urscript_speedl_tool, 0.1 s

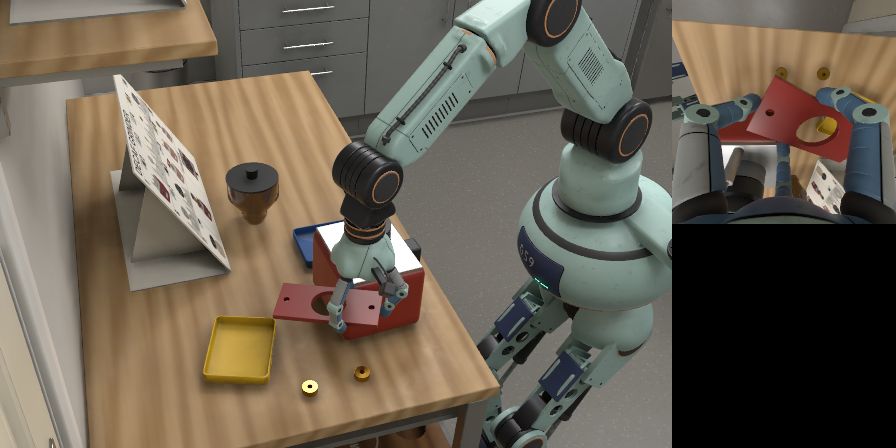R 57 841 875, 0 100 1, -99 0 16, 75, tips 0 -38 146, 43 24 147, -44 24 147. Base. Camera 1002, 1 61 79, 100 -2 0

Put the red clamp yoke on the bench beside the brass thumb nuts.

speedl(in_tool([0.018, -0.034, 0.249, -0.03, 0.01, -1.33]), a=5)
rq_move(147)
set_thumb([0.000, 0.000, 0.000])
set_index([0.000, 0.000, 0.000])
set_middle([0.000, 0.000, 0.000])
set_base([0.000, 0.000, 0.00])
